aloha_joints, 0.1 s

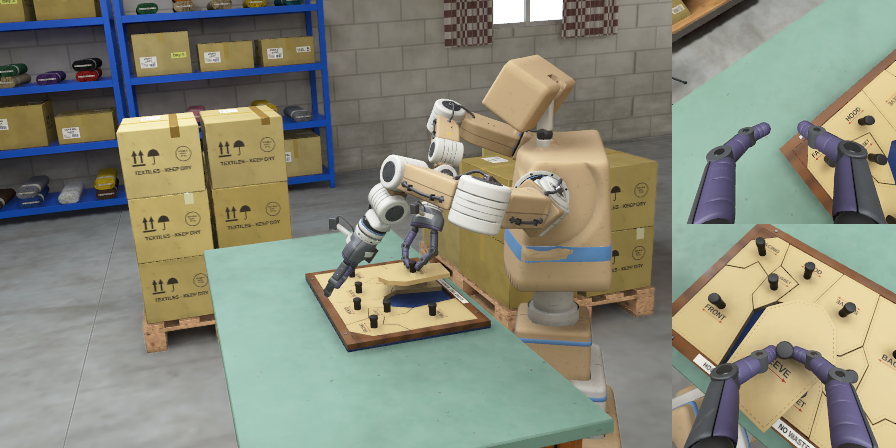R joints 117 0 -103 112 -46 -9 -130, 342 92 912, 24 51 -82, 90 -44 -1, 12, tips 0 -14 145, 0 14 146. L joints 139 70 -120 120 -68 -4 -139, 456 401 965, 57 -7 -82, -12 -99 0, 31, tips 0 24 146, 0 -23 147. Torso joints 405. Base. Camera 9 1717 1508, 30 -91 -28, -95 -29 -7
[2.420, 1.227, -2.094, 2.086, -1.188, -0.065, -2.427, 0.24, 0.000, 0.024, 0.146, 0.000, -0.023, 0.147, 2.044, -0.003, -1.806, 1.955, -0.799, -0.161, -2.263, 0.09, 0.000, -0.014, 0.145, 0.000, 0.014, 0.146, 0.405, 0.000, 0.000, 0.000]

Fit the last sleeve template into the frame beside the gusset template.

[2.422, 1.225, -2.092, 2.088, -1.191, -0.064, -2.423, 0.25, 0.000, 0.025, 0.146, 0.000, -0.024, 0.147, 2.036, -0.074, -1.811, 1.884, -0.749, -0.128, -2.335, 0.00, 0.000, -0.007, 0.142, 0.000, 0.002, 0.142, 0.404, 0.000, 0.000, -0.001]
